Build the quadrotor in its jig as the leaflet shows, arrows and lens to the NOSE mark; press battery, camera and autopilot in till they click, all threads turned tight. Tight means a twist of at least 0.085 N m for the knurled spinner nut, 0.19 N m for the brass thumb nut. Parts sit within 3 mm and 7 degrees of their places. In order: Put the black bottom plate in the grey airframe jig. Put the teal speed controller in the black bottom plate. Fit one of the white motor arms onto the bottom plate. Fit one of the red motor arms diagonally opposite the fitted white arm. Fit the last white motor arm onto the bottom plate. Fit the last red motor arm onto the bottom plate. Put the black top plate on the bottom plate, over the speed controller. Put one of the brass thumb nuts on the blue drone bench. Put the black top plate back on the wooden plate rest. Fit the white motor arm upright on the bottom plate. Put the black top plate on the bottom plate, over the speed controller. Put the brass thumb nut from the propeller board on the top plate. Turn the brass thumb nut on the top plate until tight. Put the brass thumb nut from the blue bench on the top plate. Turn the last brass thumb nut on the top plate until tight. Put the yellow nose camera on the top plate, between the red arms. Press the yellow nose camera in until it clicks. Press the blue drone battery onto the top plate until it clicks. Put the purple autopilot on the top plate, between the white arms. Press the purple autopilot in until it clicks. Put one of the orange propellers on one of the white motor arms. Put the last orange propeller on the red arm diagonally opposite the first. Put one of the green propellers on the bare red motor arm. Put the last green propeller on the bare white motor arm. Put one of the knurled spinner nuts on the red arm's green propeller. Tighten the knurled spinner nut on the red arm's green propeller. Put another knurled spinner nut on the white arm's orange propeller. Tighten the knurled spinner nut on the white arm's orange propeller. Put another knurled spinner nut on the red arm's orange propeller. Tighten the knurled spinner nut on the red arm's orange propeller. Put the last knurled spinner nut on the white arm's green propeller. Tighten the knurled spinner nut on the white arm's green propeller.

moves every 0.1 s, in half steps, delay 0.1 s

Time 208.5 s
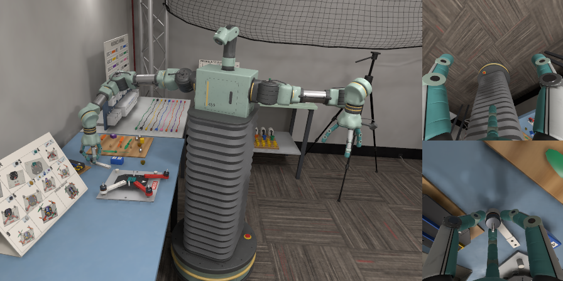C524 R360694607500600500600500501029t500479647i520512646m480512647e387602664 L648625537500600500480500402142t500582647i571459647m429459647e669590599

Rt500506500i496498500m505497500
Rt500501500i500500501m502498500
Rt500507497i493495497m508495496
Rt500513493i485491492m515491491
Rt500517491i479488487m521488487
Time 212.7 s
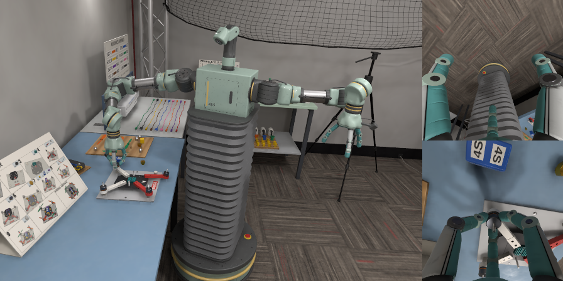C524 R397687585500600500593500464022t500483646i518511646m484510646e386608652 L648625537500600500480500402142t500582647i571459647m429459647e669590599

hold
R500498502i481487488m518489489
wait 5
Rt500511495i486491493m513493494
Rt500503498i496497498m504498498
Rt500499500i501500500m499500500
Rt500498500i502501500m498501500
Rt500497500i502501500m497501500
Rt500495500i503502500m496502500
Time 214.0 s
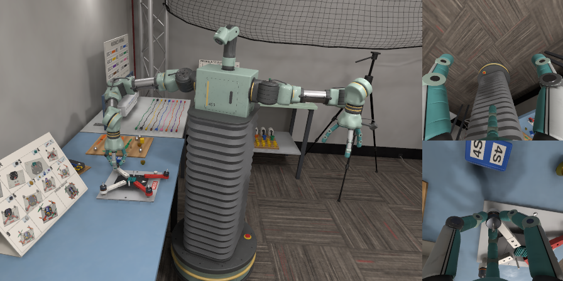C524 R397688585500600500593500464027t500480647i520512646m482511646e386608652 L648625537500600500480500402142t500582647i571459647m429459647e669590599

Rt500493500i505503500m494503500
Rt500495500i503502500
Rm497501500
hold
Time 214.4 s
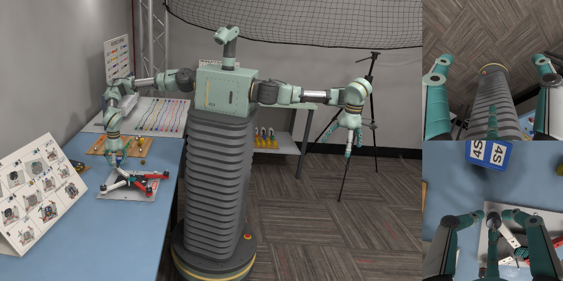C524 R396688585500600500593500464038t500473647i524514646m477513646e386608652 L648625537500600500480500402142t500582647i571459647m429459647e669590599

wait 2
R500494502
R500482502
R502466500
R510448496498496502500
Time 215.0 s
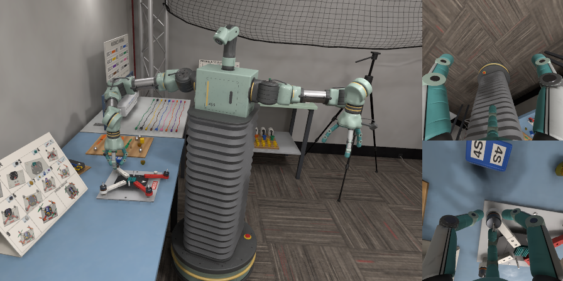C524 R396687585500600500593500464038t500473647i524514646m476513646e386608652 L648625537500600500480500402142t500582647i571459647m429459647e669590599

R524436488498492502500
R554434471498484504500
R587440455498474506500
R623454445498466508500
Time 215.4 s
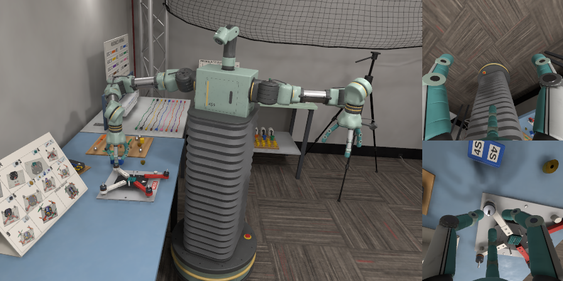C524 R403677582498600499596501470038t500473647i524514646m476513646e386606649 L648625537500600500480500402142t500582647i571459647m429459647e669590599

R645466446496458510500
R658482460496456510500
R666492476496452512500
R668504498498454512500
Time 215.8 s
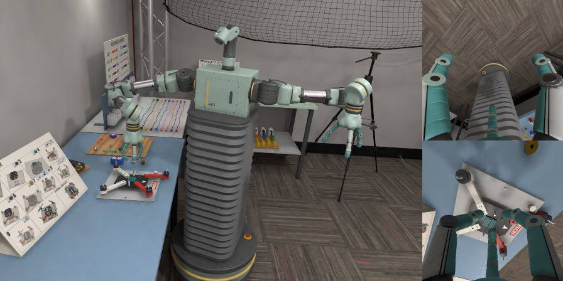C524 R423673574494600497599506490038t500473647i524514646m476513646e387610637 L648625537500600500480500402142t500582647i571459647m429459647e669590599

R666514516498454512500e544538364
R660526534498456510500e554538367
R644534544498460510500e559534371
R612542543500468508500e555522391
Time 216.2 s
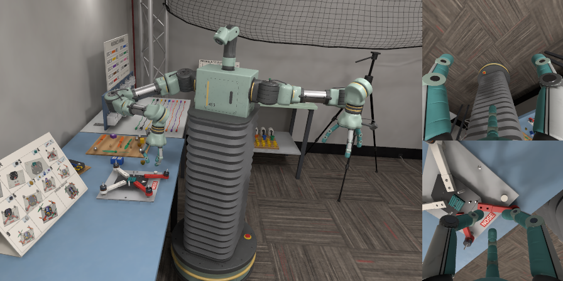C524 R451676577488599493598513517038t500473647i524514646m476513646e395617611 L648625537500600500480500402142t500582647i571459647m429459647e669590600

R576544535500478506500e545504413
R542534522e525494446
R518522514e512492472
hold
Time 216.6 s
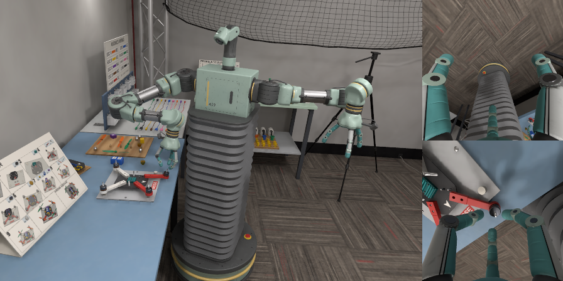C524 R461682581486599492595516526038t500473647i524514646m476513646e401618600 L648625537500600500480500402142t500582647i571459647m429459647e669590600

hold
R500500502
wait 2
R498500502
R500508502502500498500
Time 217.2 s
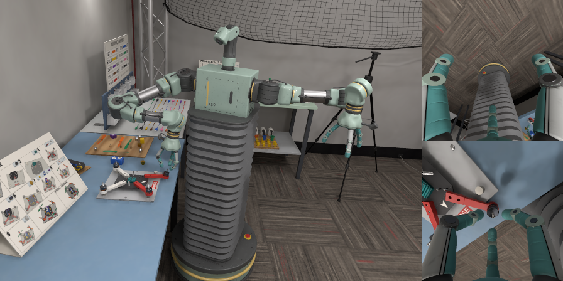C524 R461683581486599492595516526038t500473647i524514646m476513646e401618600 L648625537500600500480500402142t500582647i571459647m429459647e669590600

R500518500
R498530500e502512504
R494536498e502506502
R492538498e500502502
